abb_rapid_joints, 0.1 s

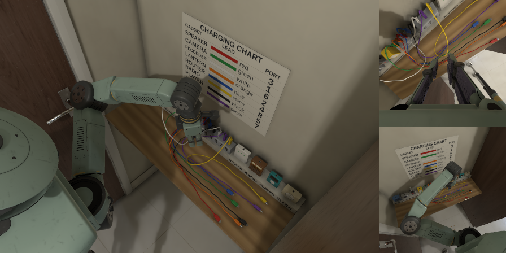R joints -58 112 57 114 65 105 -29, 619 -37 211, 18 1 -98, -58 -81 -11, 21. Torso joints 611. Base. Camera 232 -410 960, 43 44 -79, 73 -69 1
MoveAbsJ [-58.0,111.8,56.9,113.9,65.1,104.7,-29.3], vmax, fine, tool0;
g_MoveTo 21.0;
Set_torso [611.5];
Set_base [0.0,0.0,0.0];

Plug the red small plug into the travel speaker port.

MoveAbsJ [-50.2,110.6,56.4,115.9,64.2,106.1,-17.9], vmax, fine, tool0;
Set_torso [609.6];
